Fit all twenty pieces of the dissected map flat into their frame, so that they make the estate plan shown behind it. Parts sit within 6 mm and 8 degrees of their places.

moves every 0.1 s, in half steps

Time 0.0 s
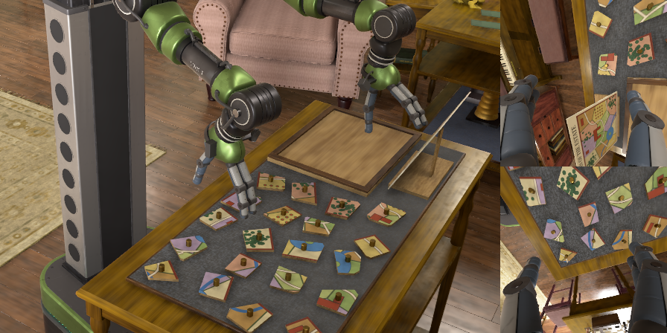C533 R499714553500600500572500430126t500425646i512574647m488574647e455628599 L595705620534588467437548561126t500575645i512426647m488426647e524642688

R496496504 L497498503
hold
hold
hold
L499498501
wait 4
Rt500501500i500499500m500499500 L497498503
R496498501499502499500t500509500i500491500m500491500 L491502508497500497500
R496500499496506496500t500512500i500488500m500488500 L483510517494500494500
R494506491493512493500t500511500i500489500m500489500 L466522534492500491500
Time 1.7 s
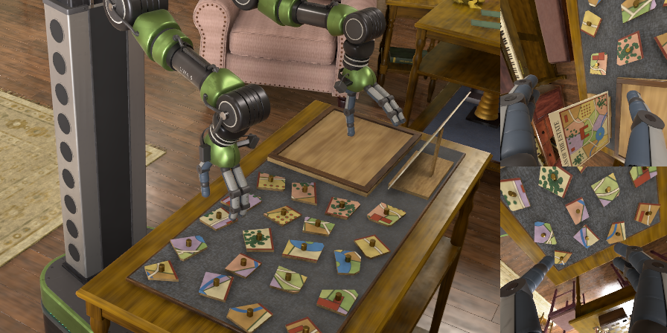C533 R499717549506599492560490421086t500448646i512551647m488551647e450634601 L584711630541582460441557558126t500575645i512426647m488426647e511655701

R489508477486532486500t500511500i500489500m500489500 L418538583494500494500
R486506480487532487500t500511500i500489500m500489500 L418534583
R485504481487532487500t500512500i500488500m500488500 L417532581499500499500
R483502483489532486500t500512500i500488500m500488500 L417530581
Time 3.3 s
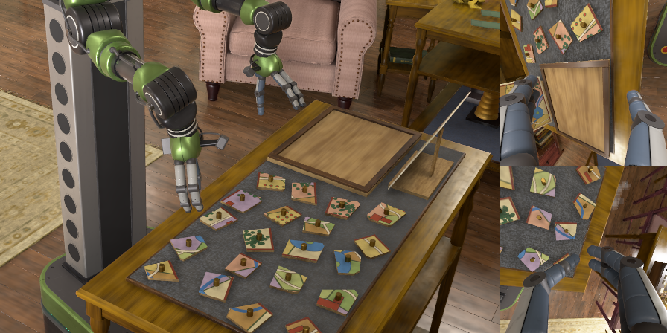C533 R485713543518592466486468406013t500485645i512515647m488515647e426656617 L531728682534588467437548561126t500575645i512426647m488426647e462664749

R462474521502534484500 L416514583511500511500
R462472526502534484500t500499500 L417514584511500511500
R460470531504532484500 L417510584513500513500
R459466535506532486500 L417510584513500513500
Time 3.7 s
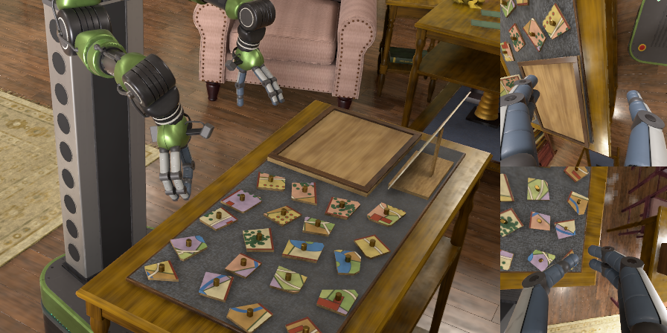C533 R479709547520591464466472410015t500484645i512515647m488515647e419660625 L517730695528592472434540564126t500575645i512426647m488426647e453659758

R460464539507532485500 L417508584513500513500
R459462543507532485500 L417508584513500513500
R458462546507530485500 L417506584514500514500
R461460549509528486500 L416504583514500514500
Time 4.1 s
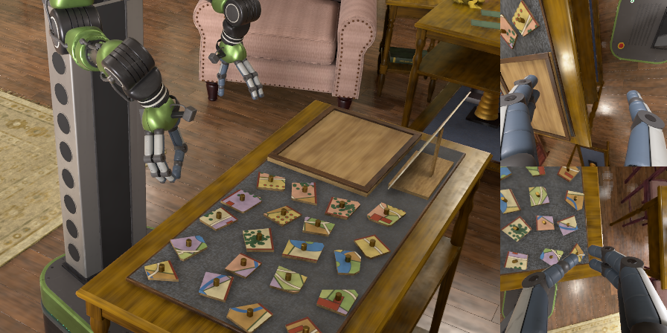C533 R473703554521591464449479417015t500483645i512515647m488515647e413664633 L504732708522595479432530567126t500575645i512426647m488426647e445654766

R461460549509526486500 L417500581515500516500
R466462548510522487500 L420500578514500514500
R468466545509520489500 L428498573514500514500
R477472537507514493500 L446498556510500510500
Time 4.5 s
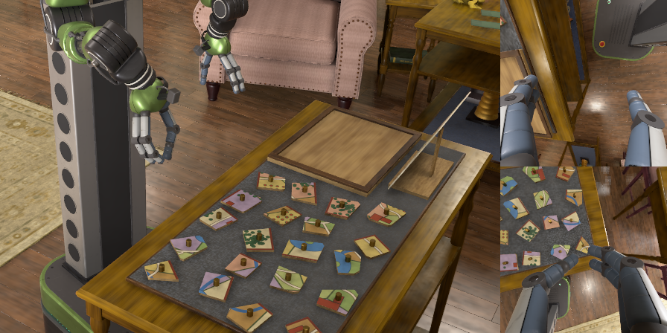C533 R467697561523591466438487423015t500483645i512515647m488515647e408665641 L491732721514598486430520569126t500575645i512426647m488426647e438647773

R484482527504510496500 L463498539507500507500
R491490514503506497500 L479498521504500504500
R497496506
hold
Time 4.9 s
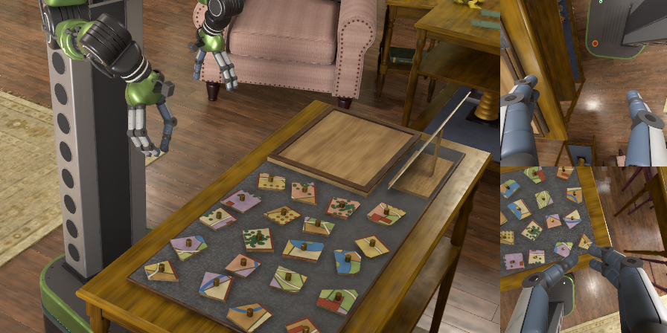C533 R466695563523591467435489425015t500483645i512515647m488515647e406666644 L487732724512599489429516569126t500575645i512426647m488426647e436644775

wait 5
R499498501
hold
hold
B500501503
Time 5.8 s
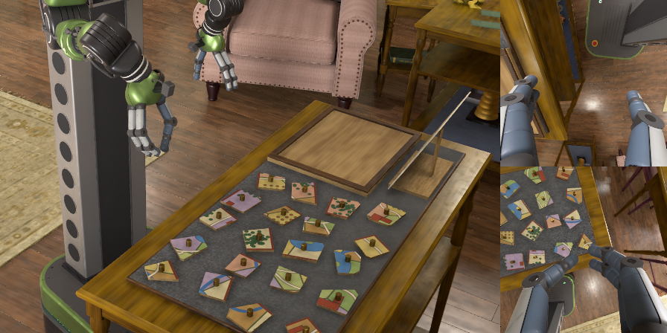C533 R466695563523591467435489425015t500483645i512515647m488515647e406666644 L487732724511599489429516569126t500575645i512426647m488426647e436645775

B502505511
R500498503 B504511523
B506517535
B507523546
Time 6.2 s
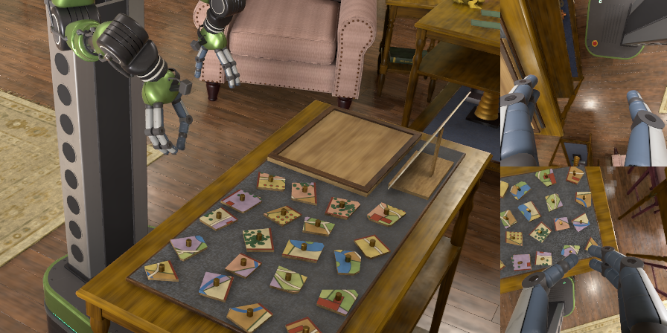C533 R477695567526591468439490421015t500483645i512515647m488515647e414666645 L489731729512599490426516565126t500575645i512426647m488426647e435645777

B509528556
B510532565
B510535572
B510538577
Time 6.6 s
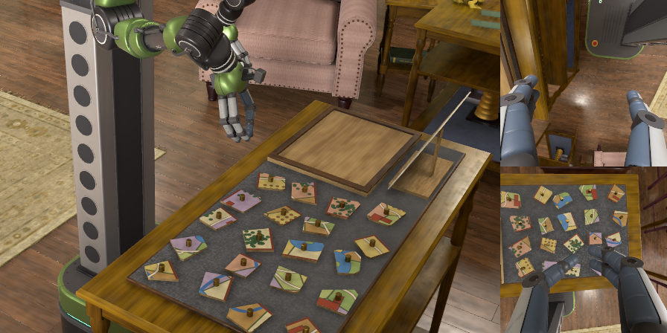C533 R514695586530591473455489412015t500483645i512515647m488515647e437666651 L497732748514599492415516550126t500575645i512426647m488426647e434645785

B511539580
B511539581
B511538580
B511537577
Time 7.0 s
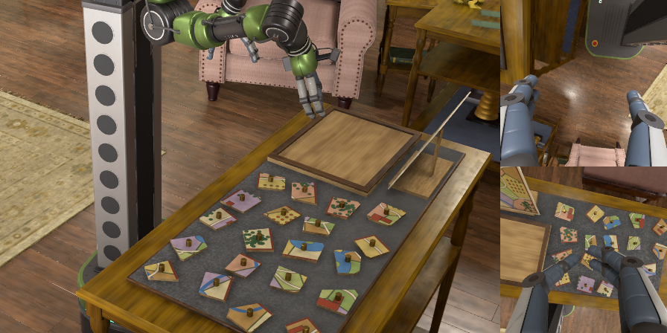C533 R554695620536591481476489403015t500483645i512515647m488515647e464666664 L500732772515599495406516529126t500575645i512426647m488426647e430645794

B510535571
B509532565
B508527556
B507522547
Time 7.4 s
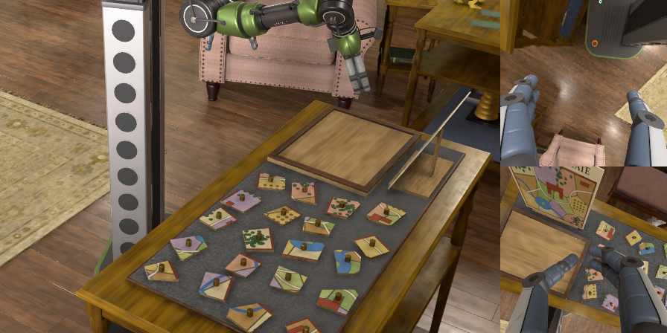C533 R581695654539591488495489401015t500483645i512515647m488515647e484666679 L498732793516599498402516510126t500575645i512426647m488426647e425644800

B506517535
B504511524
B502505511
hold
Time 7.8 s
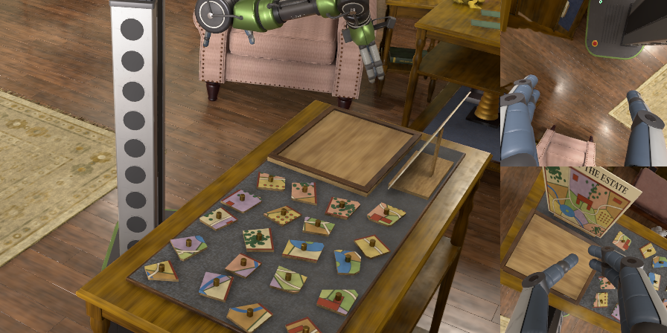C533 R589695668539591491503489401015t500483645i512515647m488515647e491666686 L496732801516599499401516503126t500575645i512426647m488426647e423645802

hold
hold
hold
hold
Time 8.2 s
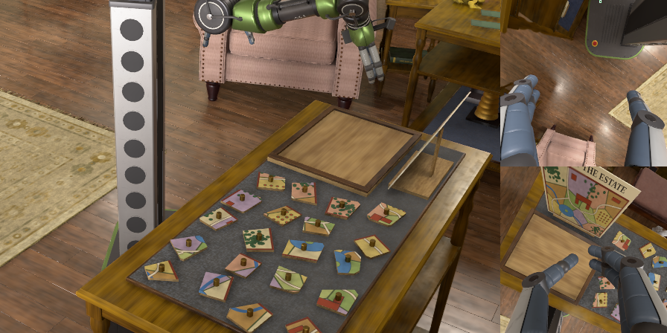C533 R589695667540591491503489401015t500483645i512515647m488515647e491666686 L496732800516599500401516503126t500575645i512426647m488426647e423645802

hold
hold
hold
hold
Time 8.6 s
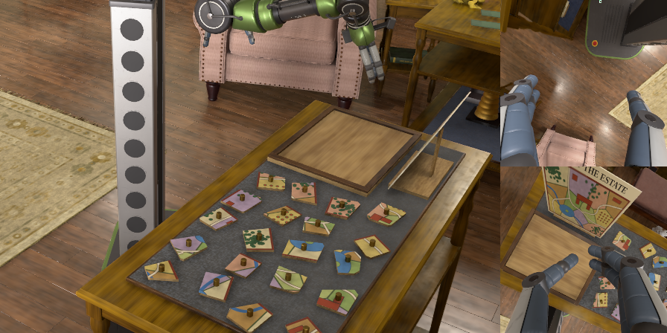C533 R589695667540591491503489401015t500483645i512515647m488515647e491666686 L496732800516599499401516503126t500575645i512426647m488426647e423645802

R489500489503506500500
R478502474507514501500
R457504447513530504500
R437508422518544507500
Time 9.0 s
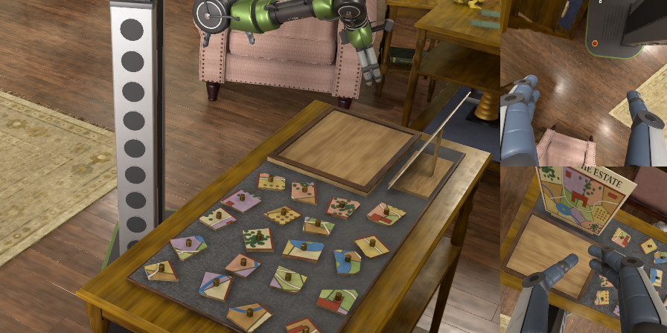C533 R586695664538592492497492400015t500483645i512515647m488515647e489666686 L496732800516599499401516503126t500575645i512426647m488426647e423645802

R416510397524558510500
R405512383528566512500
R398514376528572512500
R397514372527574513500
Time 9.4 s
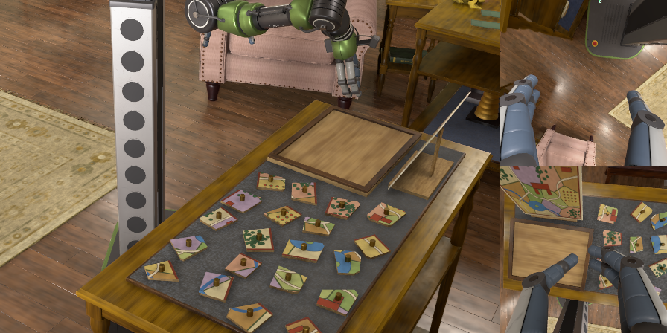C533 R573697646530595494464505407015t500483645i512515647m488515647e485666687 L496732800516599499401516503126t500575645i512426647m488426647e423645802

R397514372524576513500
R397514372521576513500
R397514372520576514500
R395514370518576516500
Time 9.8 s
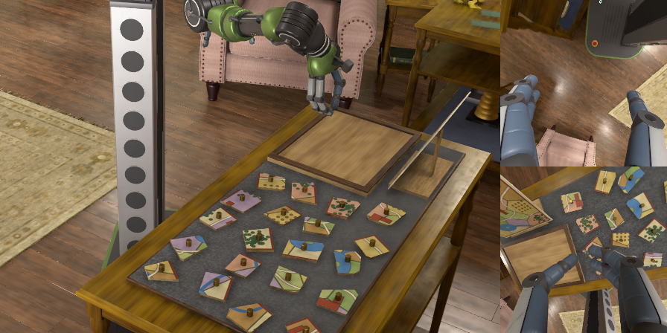C533 R556700626522598496429513431015t500483645i512515647m488515647e484666685 L496732800516599499401516503126t500575645i512426647m488426647e423645802

R395514370515576516500
R397514369514578517500
R398512370511578517500
R398512370510578518500
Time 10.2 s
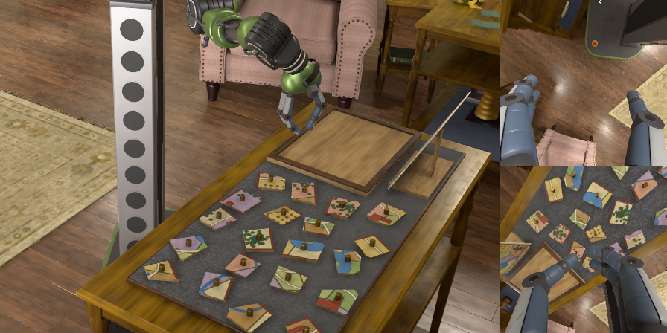C533 R540702605512599498406511468015t500483645i512515647m488515647e485666679 L496732800516599499401516503126t500575645i512426647m488426647e423645802

R402512377507574518500
R411512389505568517500
R430508414503552514500
R453504440501538510500
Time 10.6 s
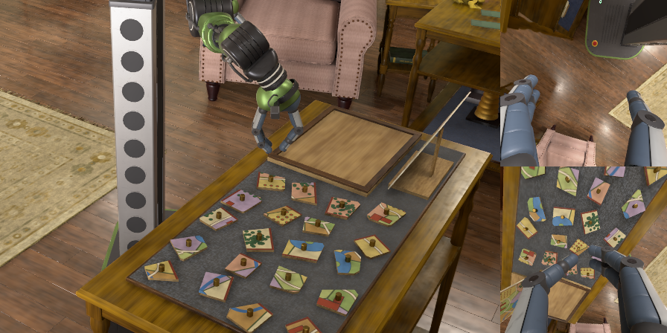C533 R525705587502600500400502505015t500483645i512515647m488515647e486664670 L496732800516599500401516503126t500575645i512426647m488426647e423645802

R475500466
R487500484
hold
hold
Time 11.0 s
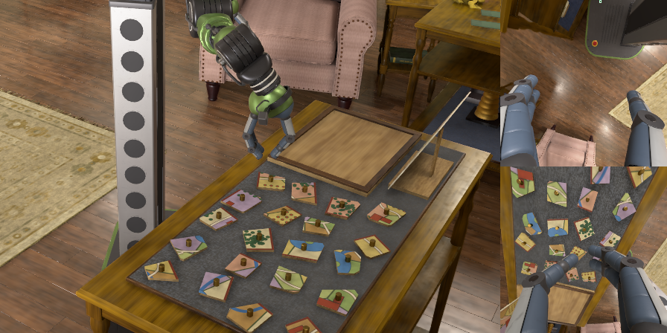C533 R521705582500600500401500514015t500483645i512515647m488515647e486664667 L496732800516599500401516503126t500575645i512426647m488426647e423645802

hold
hold
hold
R501498504
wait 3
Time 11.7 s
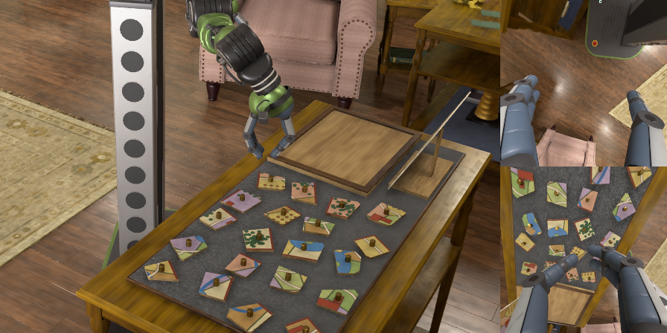C533 R522705582500600500401500514015t500483645i512515647m488515647e486664668 L496732800516599500401516503126t500575645i512426647m488426647e423645802

hold
R501502501 L500502503
R501508501e500510500 L500510503e500510500
R500520503e500522500 L499522501e500522500
R500534503e500538500 L500538500e500538503
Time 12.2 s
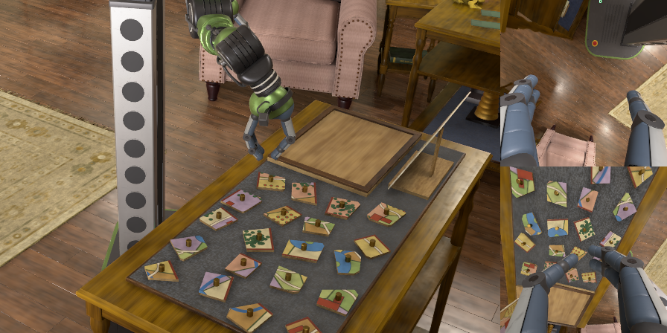C533 R522706582500600500401500514015t500483645i512515647m488515647e486665668 L496733800516599500401516503126t500575645i512426647m488426647e423646802

R500548503e499548501 L500550500e501548501
R499562501e499554501 L500562503e503556500
R499566501e500556503 L500568503e503558500
R499564501e499556501 L500564503e503558500
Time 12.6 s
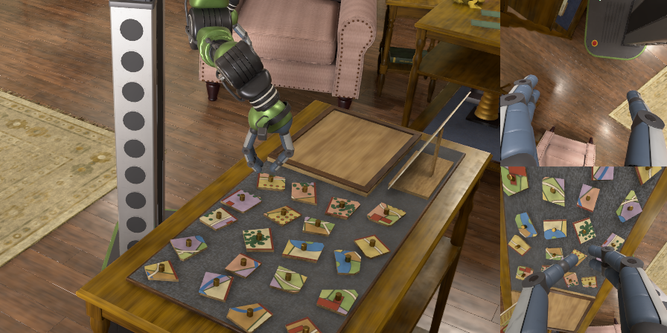C533 R522715582500600500401500514015t500483645i512515647m488515647e486673668 L496742800516599500401516503126t500575645i512426647m488426647e424654802

R501554501e500556500 L501556501e500556500
R501552501e500556500 L500554500e500556500
R501552501e500556500 L499554501e500556500
R499556501e500556500 L499558501e500556500
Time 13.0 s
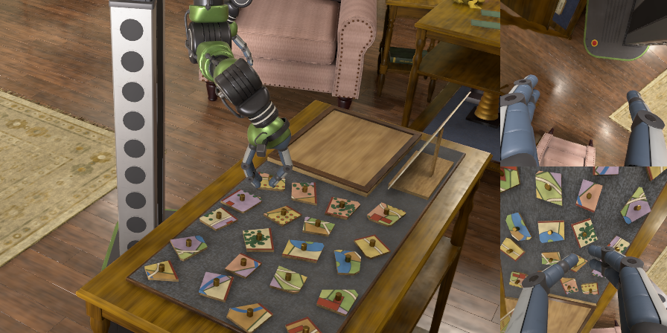C533 R522724582500600500401500514015t500483645i512515647m488515647e486682668 L496751800516599500401516503126t500575645i512426647m488426647e424663802

R499554501e500556500 L500556503e500556500
R499554501e500556500 L501556501e500556500
R500554503e500556500 L501556501e500556500
R500552503e500556500 L500554500e500556500
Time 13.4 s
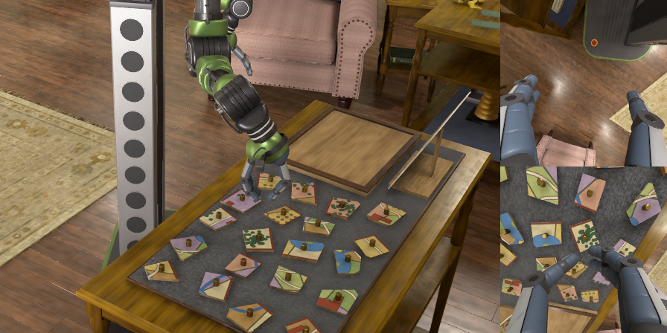C533 R522733582500600500401500514015t500483645i512515647m488515647e486691668 L496760800516599500401516503126t500575645i512426647m488426647e424672802

R500556503e500556500 L499556501e500556500
R501554501e500556500 L499554501e500556500
R500556500e500556500 L499556501e500556500
R500552500e500556500 L500554503e500556500
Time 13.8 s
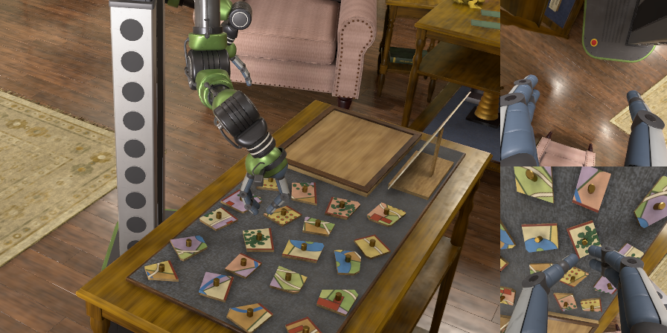C533 R522742582500600500401500514015t500483645i512515647m488515647e486700668 L496769800516599500401516503126t500575645i512426647m488426647e424681802

R499554501e500556500 L500556503e500556500
R499552501e500556500 L501554501e500556500
R500548503e500556500 L500550500e499554501
R500538503e501554499 L500540500e496550501
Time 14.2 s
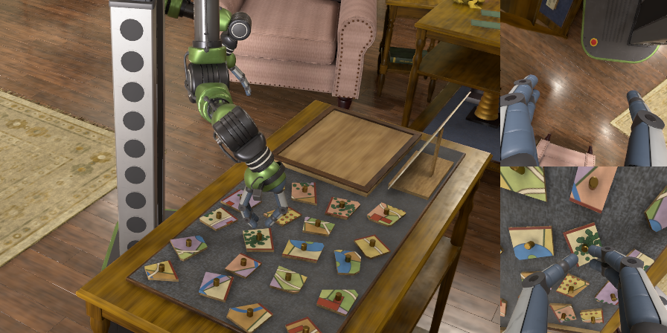C533 R522751582500600500401500514015t500483645i512515647m488515647e486709668 L496778800516599500401516503126t500575645i512426647m488426647e424690802

R500524503e501538499 L499526501e497534500
hold
hold
hold
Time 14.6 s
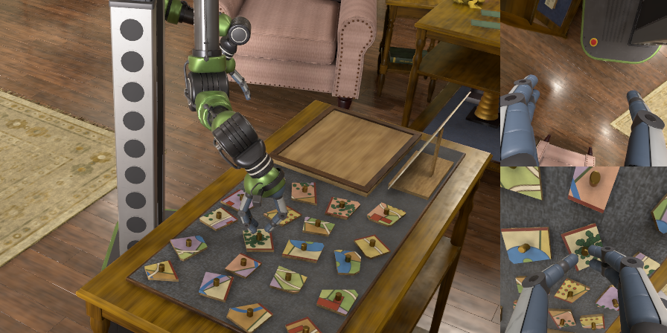C533 R522754582500600500401500514015t500483645i512515647m488515647e486713668 L496781800516599500401516503126t500575645i512426647m488426647e423694802

hold
R500502500
R500508500
R501512501
R500514503
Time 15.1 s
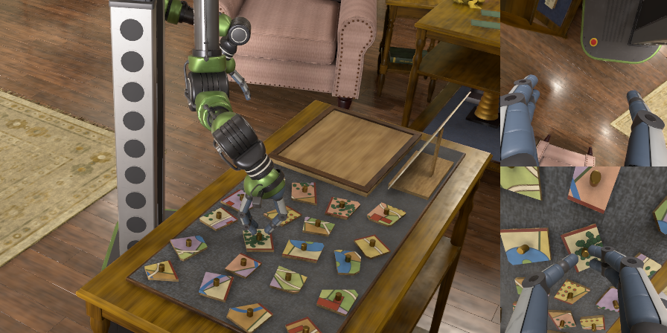C533 R522755582500600500401500514015t500483645i512515647m488515647e486713668 L496781800516599500401516503126t500575645i512426647m488426647e423694802

R500514503
R499514501
R499514501
R499514501
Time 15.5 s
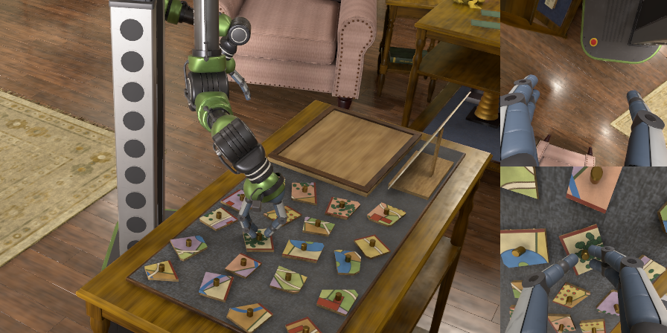C533 R522758582500600500401500514015t500483645i512515647m488515647e486713668 L496781800516599500401516503126t500575645i512426647m488426647e423694802

R500514503
R501514501
R501516501
R501516501
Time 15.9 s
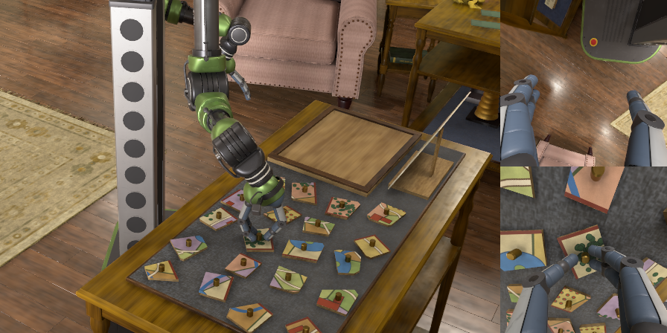C533 R522760582500600500401500514015t500484645i512515647m488515647e486713668 L496781800516599500401516503126t500575645i512426647m488426647e423694802

R499498501
hold
hold
hold
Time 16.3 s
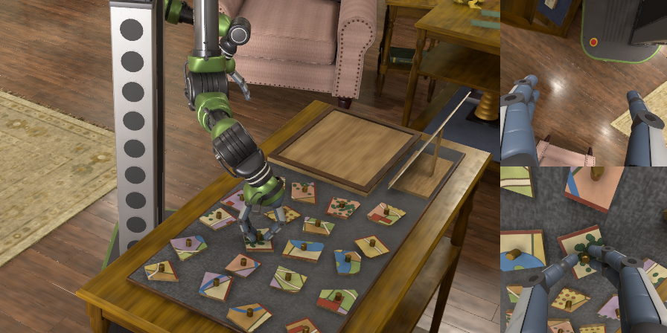C533 R522760582500600500401500514015t500483645i512515647m488515647e485713668 L496781800516599500401516503126t500575645i512426647m488426647e423694802

hold
hold
R500496503t500501500i500498500m500498500
Rt500505500i500495500m500495500
R501494501i500495500m500495500
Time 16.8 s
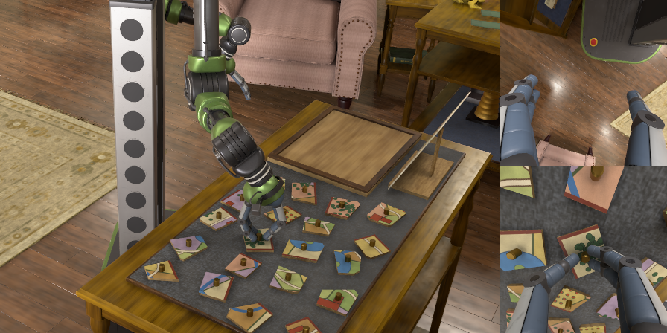C533 R522760582500600500401500514010t500486645i512513647m488513647e485713669 L496781800516599500401516503126t500575645i512426647m488426647e423694802

R501496501t500505500i500494500m500494500
Rt500505500i500494500m500494500
Rt500501500i500497500m500494500
Rt500502499i500498499m500498499
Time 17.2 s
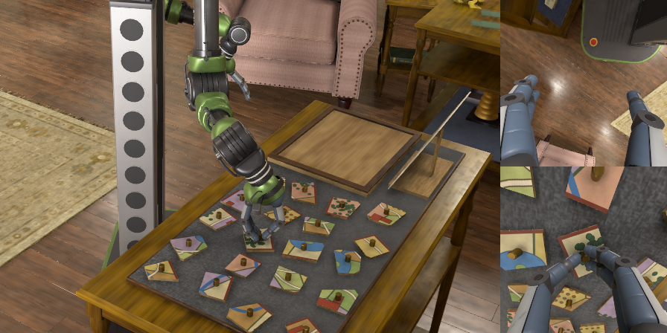C533 R522759582500600500401500514003t500488646i512509648m488508648e486713668 L496781800516599500401516503126t500575645i512426647m488426647e423694802

R500496503i500498498
R500478503
R501458504i500498499
R508442514500498500500
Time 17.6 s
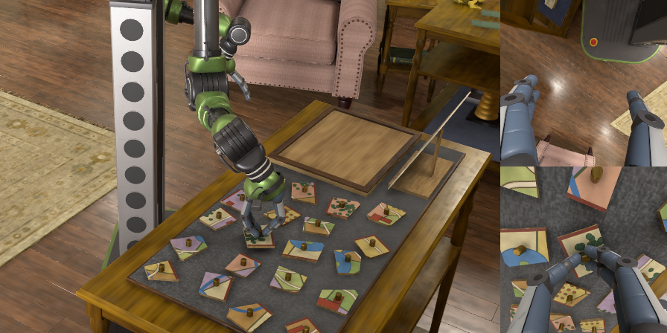C533 R522756583500600500401500514003t500489645i512509647m488509647e486713668 L496781800516599500401516503126t500575645i512426647m488426647e423694802

R519438528500494500500
R543446558500488500500
R567462588500482500500
R589478617500476500500
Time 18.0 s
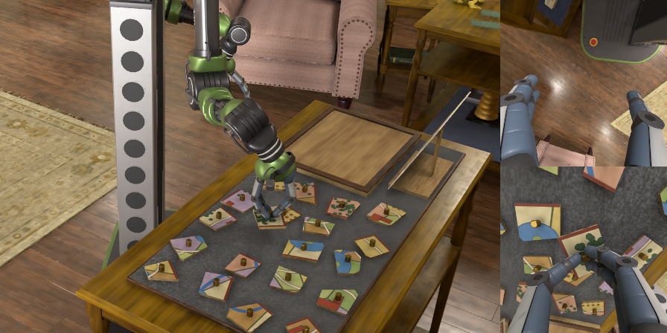C533 R529748592500600500400500508003t500489645i512510647m488509647e486714672 L496781800516599500401516503126t500575645i512426647m488426647e423694802

R600488634500472500500
R606494640500472500500
R607496644501472499500
R607498644501470499500
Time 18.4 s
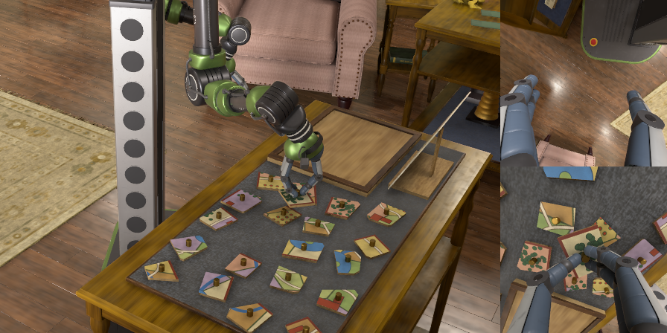C533 R546747614499600499400499492003t500489645i512510647m488509647e485716682 L496781800516599500401516503126t500575645i512426647m488426647e423694802

R609498645501470499500
R610498644501470499500
R610498644501470499500
R610498644501470499500
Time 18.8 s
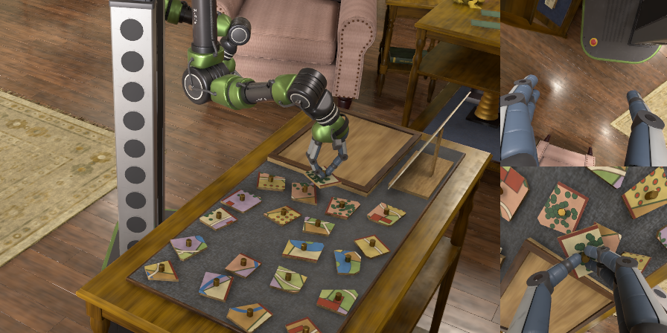C533 R563747637499600499403499476003t500489645i512510647m488509647e484716687 L496781800516599500401516503126t500575645i512426647m488426647e423694802

R610500644501470499500
R610500644501472499500
R610498644501472499500
R610498644501470499500
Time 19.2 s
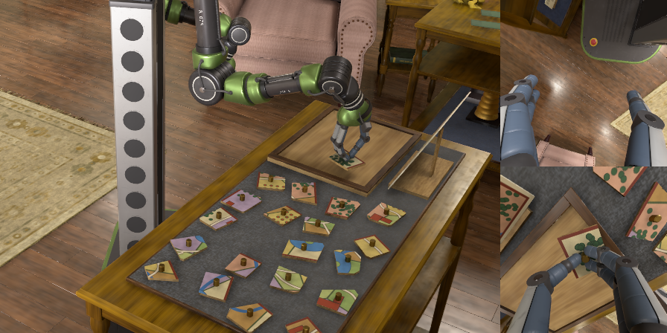C533 R580747660499600499408499461003t500489645i512510647m488509647e488716686 L496781800516599500401516503126t500575645i512426647m488426647e423694802

R610498644501470499500
R610498644501470499500
R612498645501470499500
R613498644501470499500
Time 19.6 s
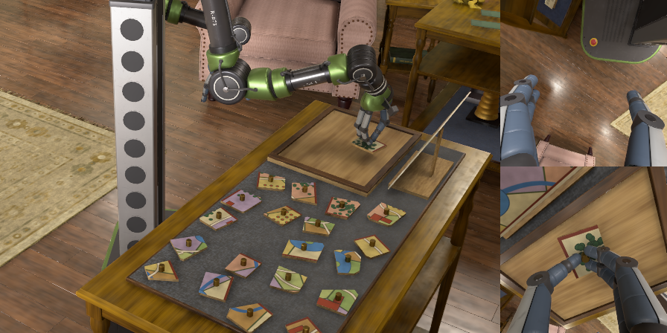C533 R598747683499600499416499446003t500489645i512510647m488509647e500714686 L496781800516599500401516503126t500575645i512426647m488426647e423694802

R612498643501470499500
R609502640503472497500
R602508633503474497500
R586518614501478499500
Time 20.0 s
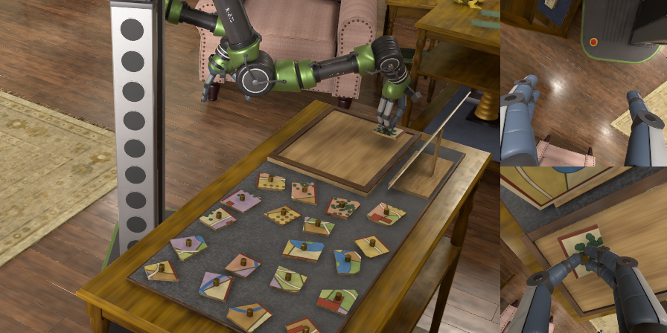C533 R615748705499600499425499433003t500489645i512509647m488509647e515709690 L496781800516599500401516503126t500575645i512426647m488426647e423694802

R567526588501482499500
R542528554
R521526527501494499500
R507516510
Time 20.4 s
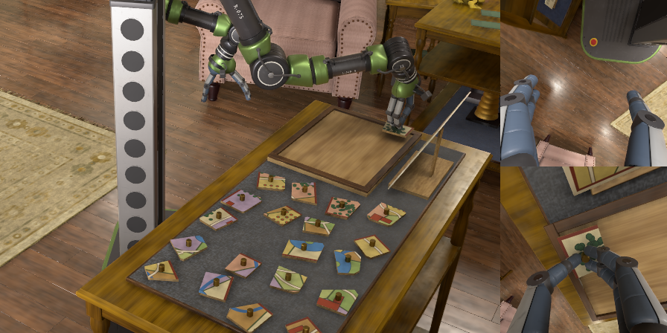C533 R622752714499600500430499429003t500489645i512509647m488509647e524705694 L496781800516599499401516503126t500575645i512426647m488426647e423694802

hold
R500502500
hold
hold
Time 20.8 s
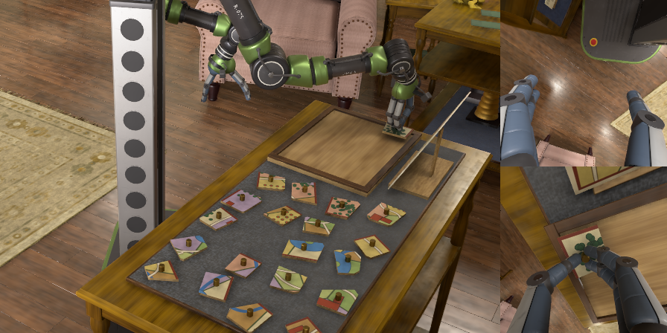C533 R622753714500600500430500429003t500489645i512509647m488509647e524705694 L496781800516599499401516503126t500575645i512426647m488426647e423694802

hold
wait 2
R494498497
hold
hold
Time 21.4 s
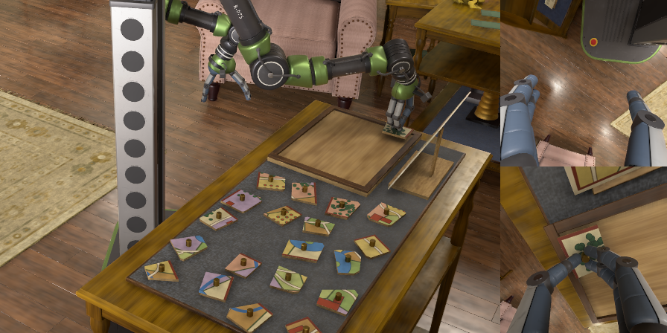C533 R622753714500600500430500429003t500489645i512509647m488509647e524706694 L496781800516599499401516503126t500575645i512426647m488426647e423694802

hold
hold
R499500499
R500504500
R500510500
